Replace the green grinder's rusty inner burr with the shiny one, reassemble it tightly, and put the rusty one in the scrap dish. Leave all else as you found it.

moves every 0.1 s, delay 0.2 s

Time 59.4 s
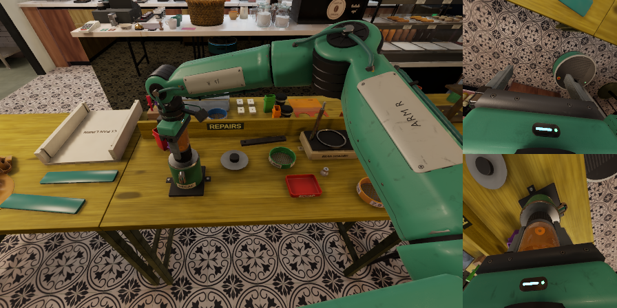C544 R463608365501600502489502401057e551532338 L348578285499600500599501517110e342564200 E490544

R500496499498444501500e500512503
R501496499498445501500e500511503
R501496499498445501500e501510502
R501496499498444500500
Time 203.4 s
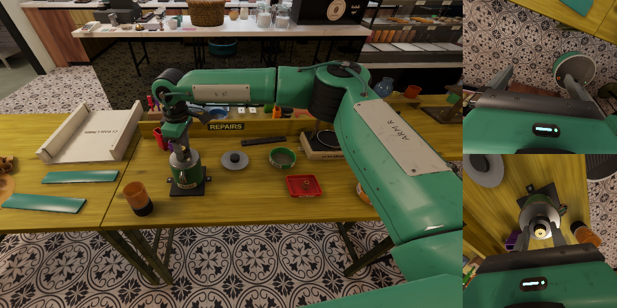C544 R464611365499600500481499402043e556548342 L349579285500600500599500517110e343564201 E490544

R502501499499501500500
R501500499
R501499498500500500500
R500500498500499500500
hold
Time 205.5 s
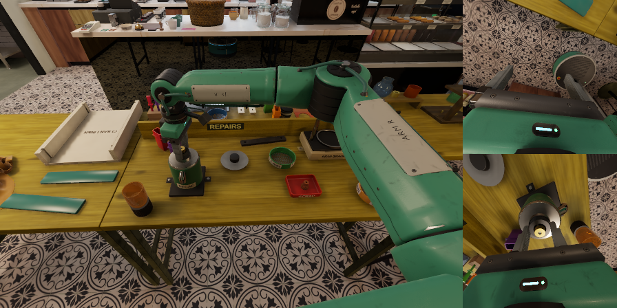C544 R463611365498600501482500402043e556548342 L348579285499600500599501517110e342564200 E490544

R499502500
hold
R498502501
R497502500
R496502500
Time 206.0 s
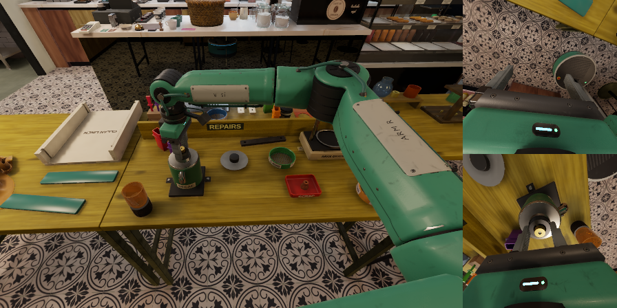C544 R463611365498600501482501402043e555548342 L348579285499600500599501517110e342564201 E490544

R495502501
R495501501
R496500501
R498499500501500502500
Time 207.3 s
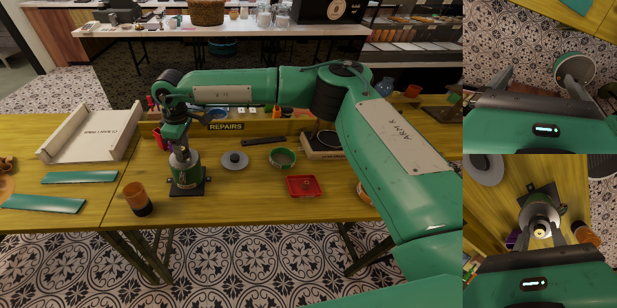C544 R464611364497600502482501402043e557547342 L348579285499600500599500517110e342564200 E490544

R502503500500501499500
R502502500
R502502501
R501502501
R501502502
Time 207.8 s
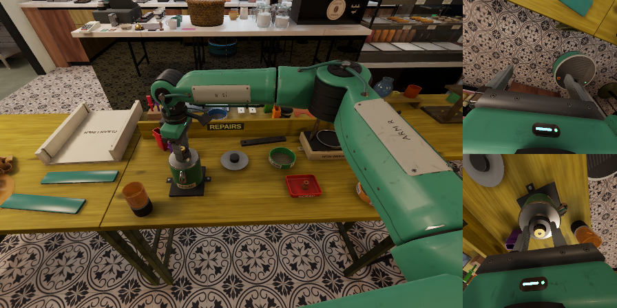C544 R463611364498600501481501402043e556548342 L348579285499600500599501517110e342564200 E490544

R501502504
R501502504
R501502503501500501500
R501502501
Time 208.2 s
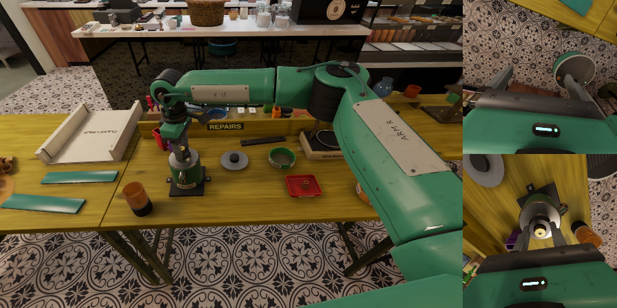C544 R463611365498600500481500402043e555548342 L348579285499600500599501517110e342564201 E490544

hold
R502502500501501501500
hold
R501502501
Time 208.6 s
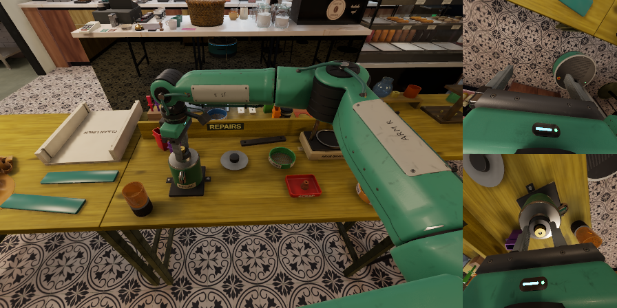C544 R463611365498600501481500402043e555548342 L348579285499600500599501517110e342564201 E490544

R502502502501501500500
R502502504
R502502505
R503502506
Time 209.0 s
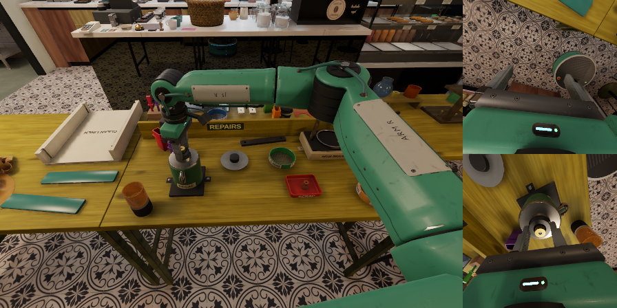C544 R463611365498600501481500402043e555548342 L348579285499600500599501517110e342564201 E490544

R503502507
R504502506
R504502505
R504502502
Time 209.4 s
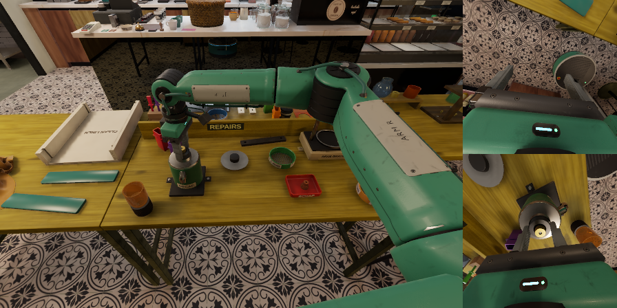C544 R463611365498600500481500402043e556548343 L348579285499600500599500517110e342564201 E490544

R503502500
R503502498
R502502497
hold
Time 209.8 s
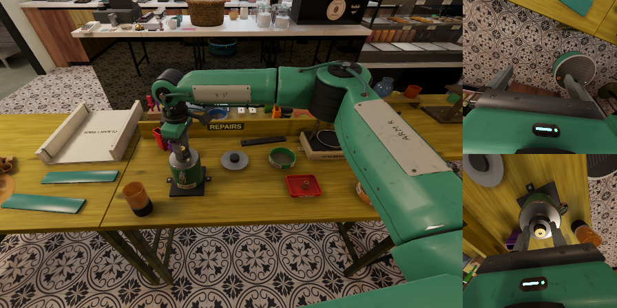C544 R464611365497600501480500402043e556548342 L349579285499600500599501517110e342564201 E490544

R501502497500499500500
hold
R500502498
R501502499
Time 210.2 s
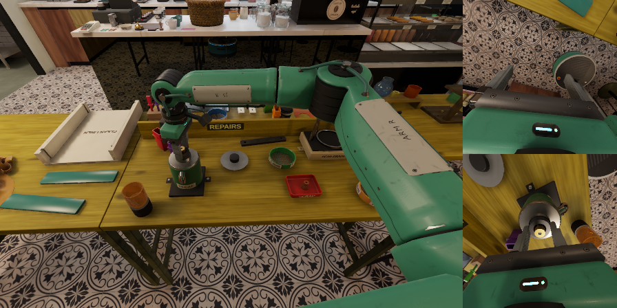C544 R463611364497600502481501402043e556548342 L348579285499600500599501517110e342564200 E490544

R503502499
R503502498
R503502499
R504503499500500499500
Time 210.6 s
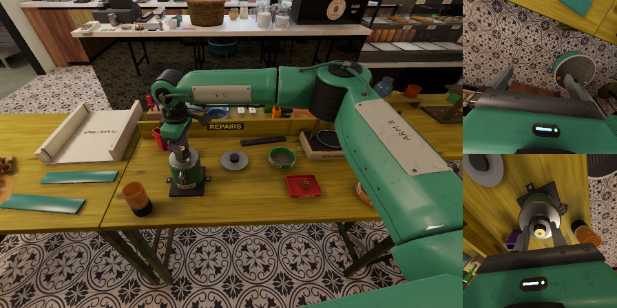C544 R463611364497600501481501402043e556548342 L348579285499600500599500517110e342564200 E490544

R506503499
R506502498
R507502499
R507503499
R506503499
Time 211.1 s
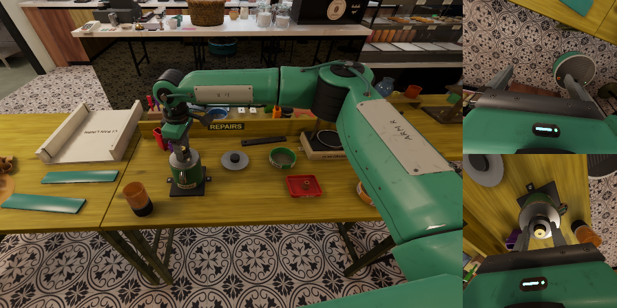C544 R464611364497600502481501402043e558548342 L349579285500600500599500517110e343564200 E490544

R504503500
R502503500500501498500
R501502500500502499500
R500502501
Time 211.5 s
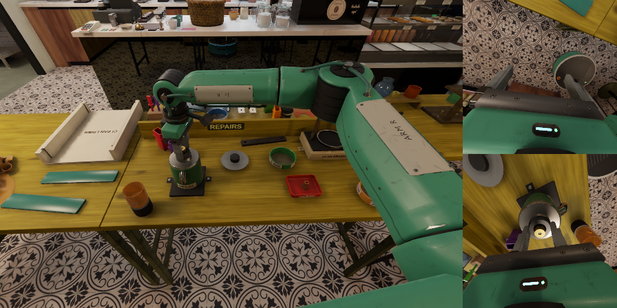C544 R464611365497600501480501402043e557548342 L349579285499600500599501517110e343564200 E490544

R499502500
hold
R499502500
hold
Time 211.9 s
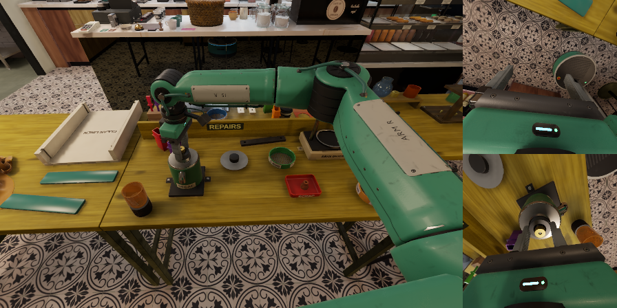C544 R463611365498600501479500402043e555548342 L348579285499600500599501517110e342564200 E490544

R501502499
hold
R501502498
R502502497
R503502496
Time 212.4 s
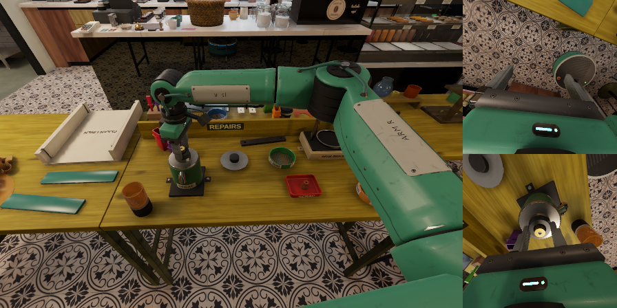C544 R463611365498600501479501402043e556548342 L348579285499600500599501517110e342564200 E490544

R503502495
R502502495
R503503494
R503502493
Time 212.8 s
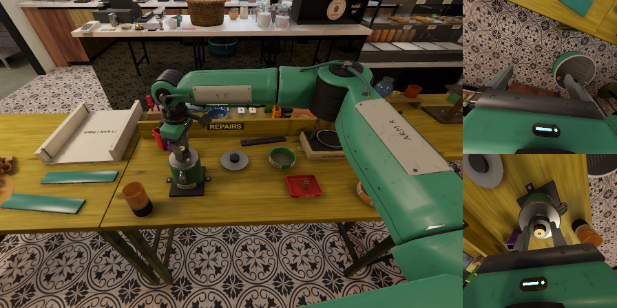C544 R463611364497600502478501402043e557548342 L348579285499600500599500517110e342564200 E490544

R503502492
R502503493
R501503495498500499500
R500503497
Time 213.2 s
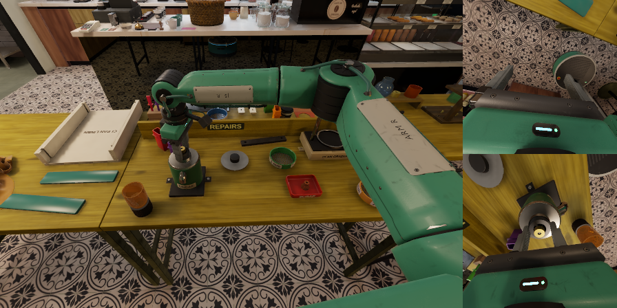C544 R464611364496600503478502402043e558547341 L349579284499600500599500517110e343564200 E490544

R499502499498501499500
R499502501
hold
hold
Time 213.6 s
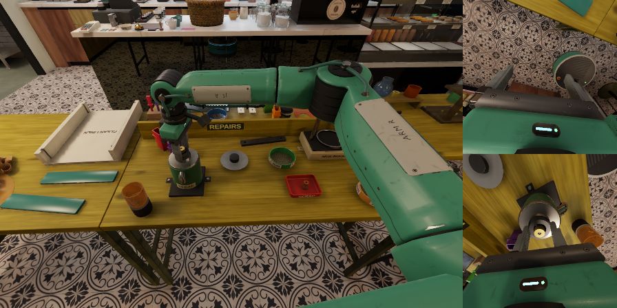C544 R463611364498600502478501403043e556548342 L348578285499600500599501517110e342564200 E490544

hold
R501499500500500500500
hold
hold
hold
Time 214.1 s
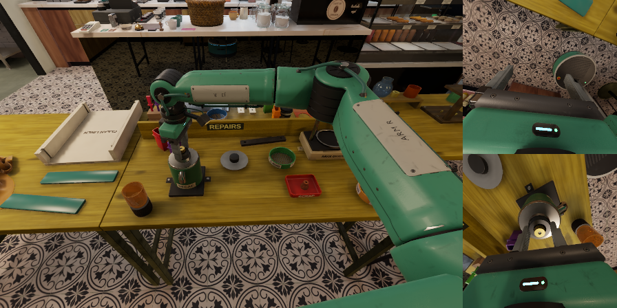C544 R463611365498600501477500403043e555548342 L348579285499600500599501517110e342564200 E490544

R501499499
R501499499500500500500
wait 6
R501499499500500500515
hold
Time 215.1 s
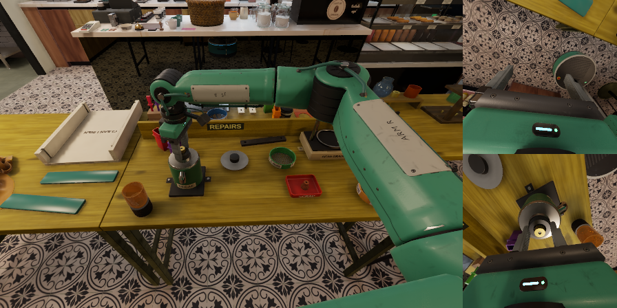C544 R463611364498600500478500403043e555548342 L348579285499600500599501517110e342564200 E490544

hold
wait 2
R501495500
R501490500500500499500
R501485500500500498500
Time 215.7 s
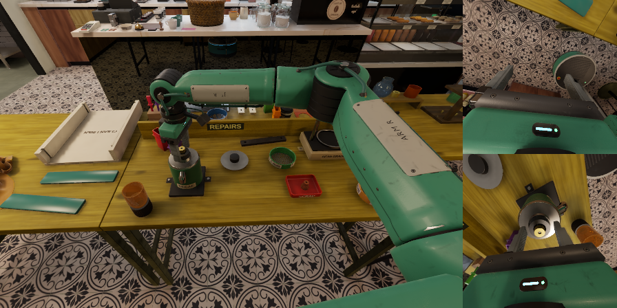C544 R463611364498600500478500403058e555548342 L348579285499600500599501517110e342564200 E490544

R500483499
R496484495500495500500
R491487489501489500500
R482490481501482500500
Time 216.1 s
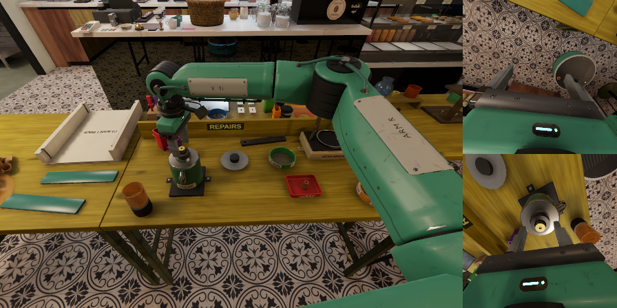C544 R463605365500600500477500403058e554545341 L348579285499600500599501517110e342564200 E490544

R473493473500475501518
R468496469500469501500
R467498468500467500500
R467501468500466500500
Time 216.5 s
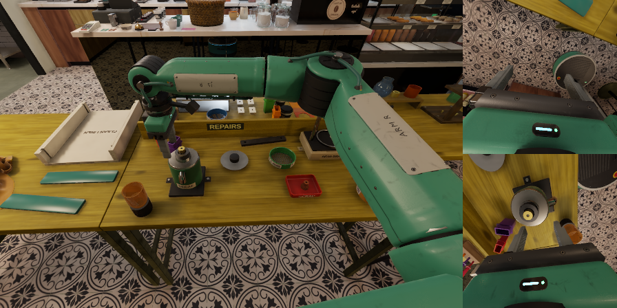C544 R455601357500600501503501400061e548543340 L348579285499600500599501517110e342564200 E490544

R467503468500466501500
R471509471500469501500
R476515475500472501500
R483522482500475501500
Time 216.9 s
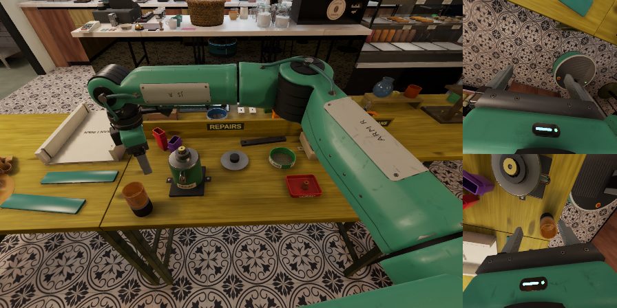C544 R440602344500600500551500414076e534545337 L349579285499600500599501517110e342564200 E490544

R489526488500479501500
R495523494500485500500
R499518497500491500500
R501510499
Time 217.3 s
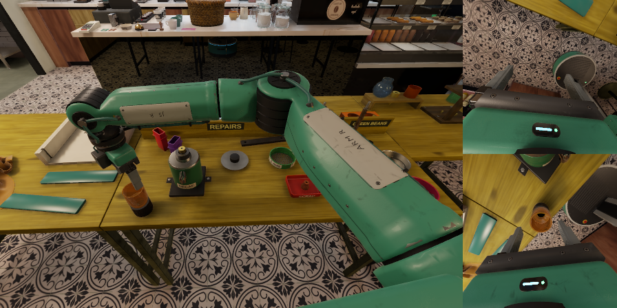C544 R432609337499600500577500436076e526551335 L349579285499600500599501517110e343564200 E490544

R501504499500499501500
hold
hold
hold
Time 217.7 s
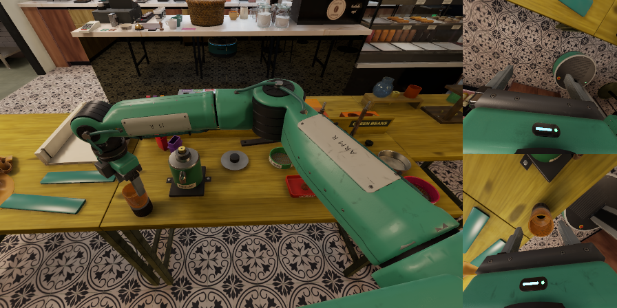C544 R431617336499600500584500446076e525554335 L349579285499600500599501517110e342564200 E490544

R502508498500500499500
R502518497
R501526497
R501530498
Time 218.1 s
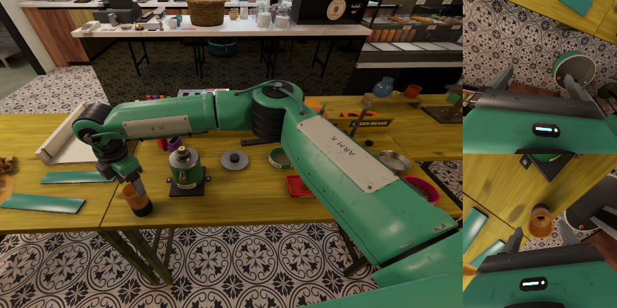C544 R431619335500600500584500446076e525555335 L349579285499600500599501517110e342564200 E490544

R501531498
R501529499
R501523499
R501516499
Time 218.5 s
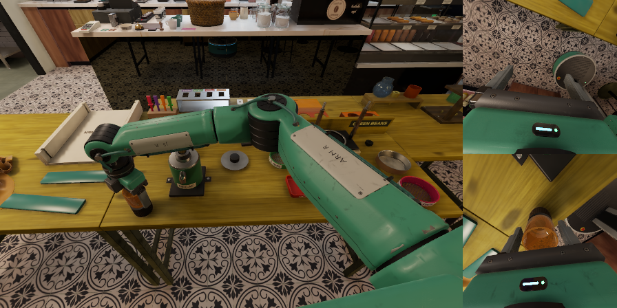C544 R431632335500600500584500446076e524561335 L349579285499600500599501517110e342564200 E490544

R501508499
hold
hold
R501498500501500500475
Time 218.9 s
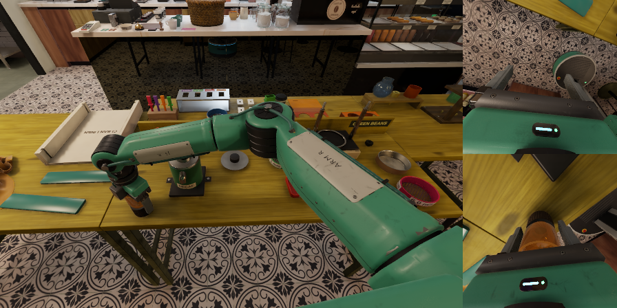C544 R431638335500600500584500446076e524566334 L349579285499600500599501517110e343564200 E490544

hold
R501499499
hold
hold
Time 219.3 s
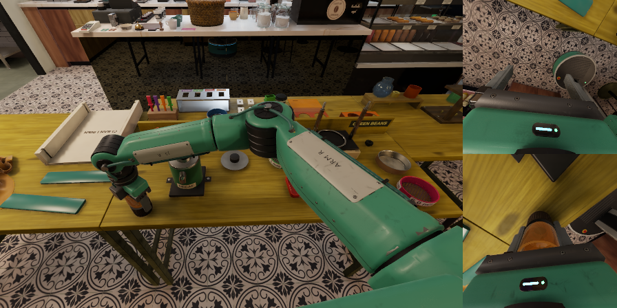C544 R431638335500600501584500446057e524566334 L349579285499600500599501517110e342564200 E490544

hold
R501492499
R501483499500499500500
R501469500500490500500
R502458500500480500500
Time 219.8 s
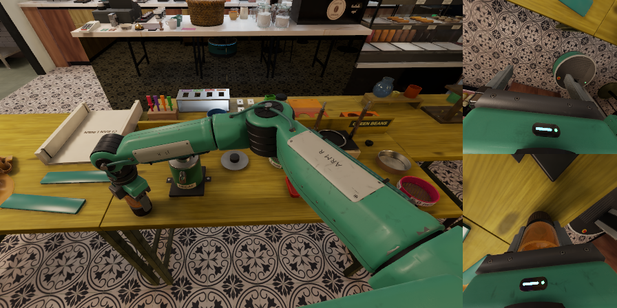C544 R431636335500600501584500446057e524565334 L349579285499600500599501517110e343564200 E490544

R502452499500473500500
R502449500500470500500
R503448502500468501500
R507450505500467501500
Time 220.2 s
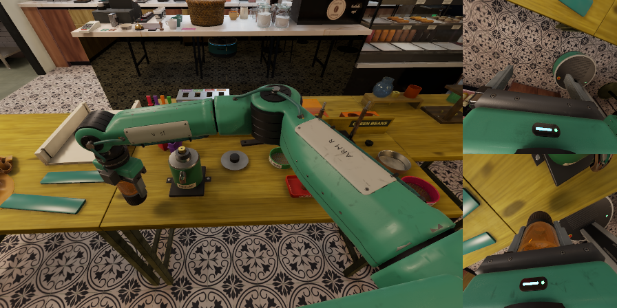C544 R431619335500600500597500475057e525557335 L349579285499600500599501517110e342564200 E490544

R512458510500469500500
R517466514501471500500
R524474520501471500500
R529482525500470500500
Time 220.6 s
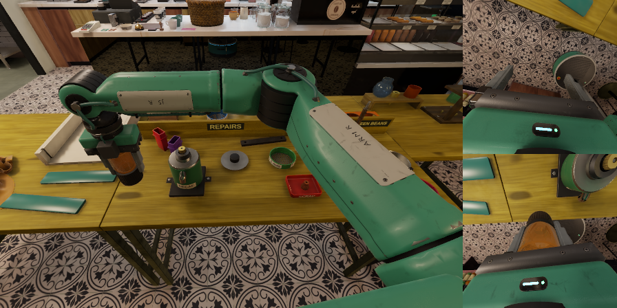C544 R435600338500600500598500521057e528547336 L349579285499600500599500517110e342564200 E490544

R534490530500469500500
R536496532500468500500
R537499532501469500500
R535501530501472500500
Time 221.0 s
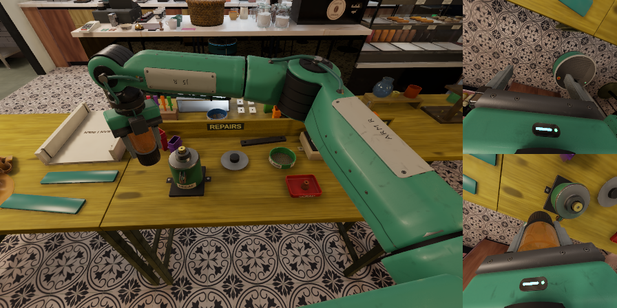C544 R447593350500600500579500562057e539544339 L349579285499600500599500517110e342564200 E490544

R529502525500477500500
R523503519500482500500
R515505512500488500500
R509507506501493500500
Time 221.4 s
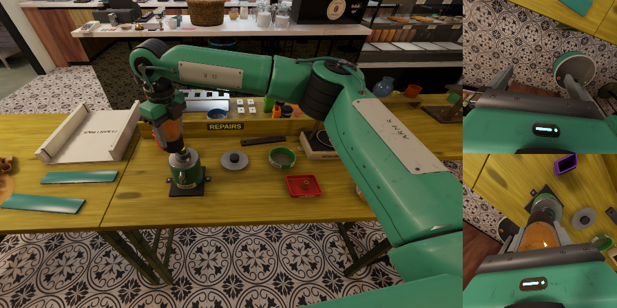C544 R460594362500600500550500587057e551547341 L348579285499600500599501517110e342564200 E490544

R504505502
R502502500500499500500
hold
hold
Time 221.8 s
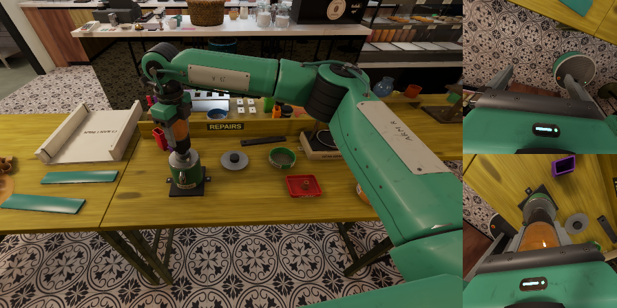C544 R463597365500600501542500591057e555548342 L348579285499600500599501517110e342564200 E490544

hold
R501500498
R500502498
R500503498
R501504499
R502504499
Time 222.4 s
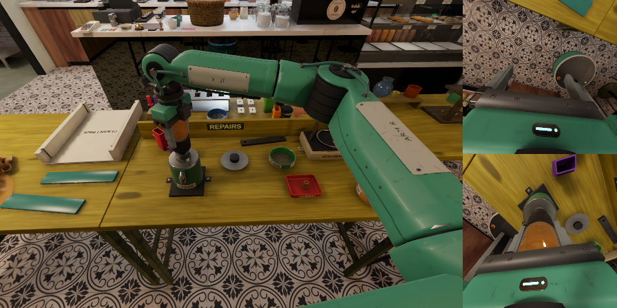C544 R463598364500600500541500591057e555549342 L348579285499600500599501517110e342564200 E490544

R502504499
R501504499
R501504499
R501504499
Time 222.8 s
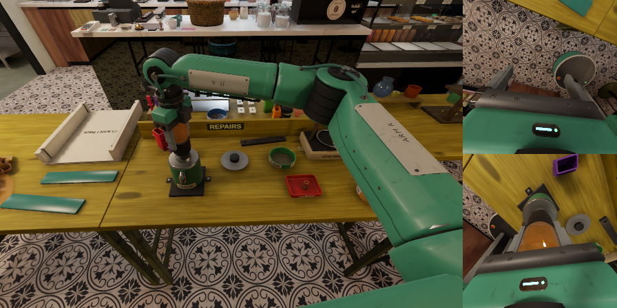C544 R463600364500600500541500591057e555550342 L348579285499600500599501517110e342564200 E490544

R501504499
R501504499
R501504499
R501504499
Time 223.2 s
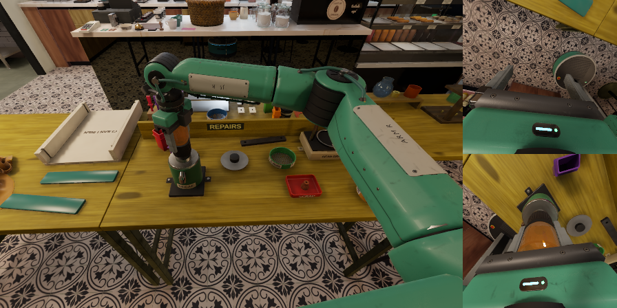C544 R463602364500600500541500591057e555551342 L348579285499600500599501517110e342564200 E490544

R501504499
R502504499
R502504499
R501504499
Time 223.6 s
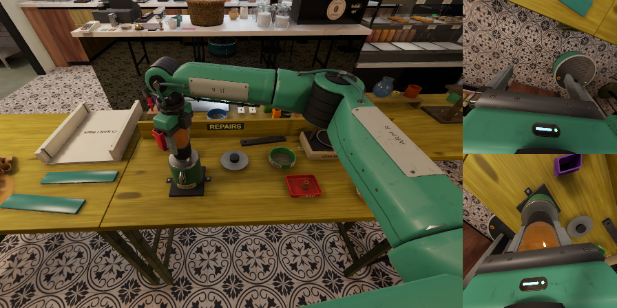C544 R463604364500600500541500591057e555552342 L348579285499600500599501517110e342564200 E490544

R501504499
hold
hold
hold
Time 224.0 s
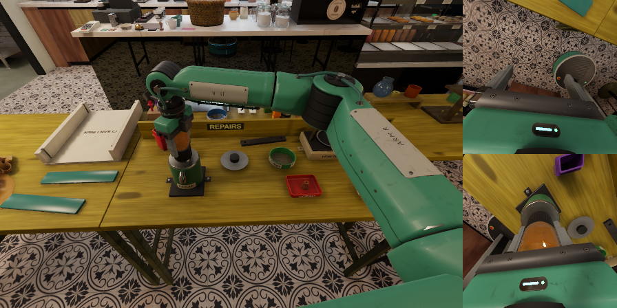C544 R463606364500600500541500591057e555554342 L348579285499600500599501517110e342564200 E490544

R502502499500510501500
R502502499500529500500
R502502499499542500500
R502502499499546500500
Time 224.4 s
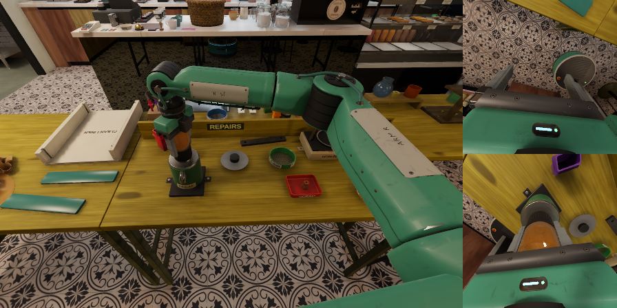C544 R463606364500600500551500586057e555554342 L348579285499600500599500517110e342564200 E490544

R501502499499547500500
R501502499499547500500
R501502499499547500500
R501503499499548500500
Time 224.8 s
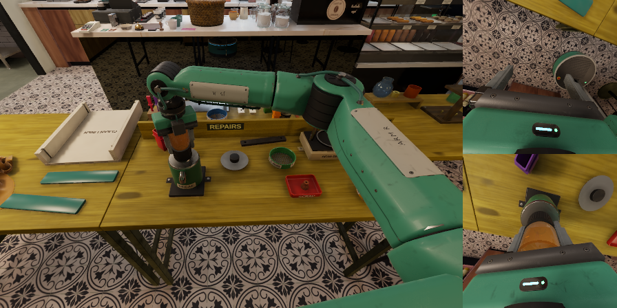C544 R463606364500600501594500535057e555553342 L348579285499600500599501517110e342564200 E490544

R501503499499548500500
R501502499499547500500
R501503499499547500500
R501503499499547500500
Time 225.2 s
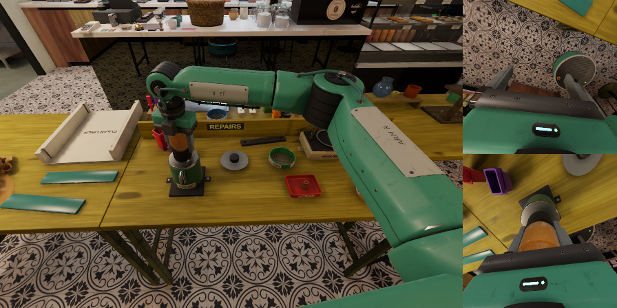C544 R463607365500600501595500467057e555553342 L348579285499600500599501517110e342564200 E490544

R501502499499547500500
R501503499498547500500
R501503499498547500500
R500502499498548500500
